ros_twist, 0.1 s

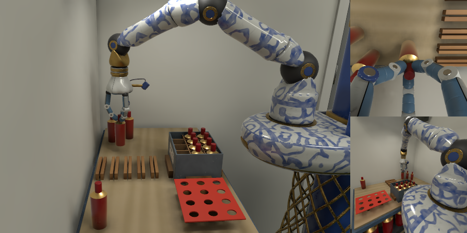R 625 -150 150, 0 0 -100, 50 86 0, 10, tips 0 -12 146, 12 7 146, -12 6 146. Base. Camera 583 880 485, -14 -94 -31, -99 14 4

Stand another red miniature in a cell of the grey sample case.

twist: {linear: {x: -0.150, y: 0.138, z: 0.120}, angular: {x: 0.00, y: 0.00, z: 0.00}}
gripper: {position: 0.000}
thumb: {thumb_x: 0.000, thumb_y: 0.000, thumb_z: 0.000}
index: {index_x: 0.000, index_y: 0.000, index_z: 0.000}
middle: {middle_x: 0.000, middle_y: 0.000, middle_z: 0.000}
cmd_vel: {linear: {x: 0.000, y: 0.000}, angular: {z: 0.00}}
